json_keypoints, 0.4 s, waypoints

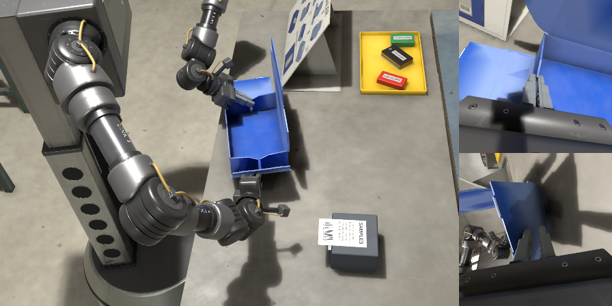R 430 -283 82, 20 88 -43, 0 -44 -90, 15. L 436 59 47, 77 -1 -64, 1 -100 3, 2. Base. Camera 422 -1224 1259, -4 67 -75, 99 -6 -11
{"right": {"points": [406.4, -388.8, 133.5, 429.8, -275.4, 97.3, 430.0, -290.7, 66.2]}, "left": {"points": [344.0, 60.2, 123.3, 436.5, 47.4, 47.1, 436.3, 69.9, 46.4]}, "base": [0.0, 0.0, 0.000]}

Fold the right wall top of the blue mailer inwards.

{"right": {"points": [406.8, -325.3, 104.6, 429.8, -202.6, 102.5, 430.1, -222.9, 37.1]}, "left": {"points": [345.2, 54.2, 122.0, 437.0, 45.6, 44.5, 436.7, 65.6, 44.5]}}
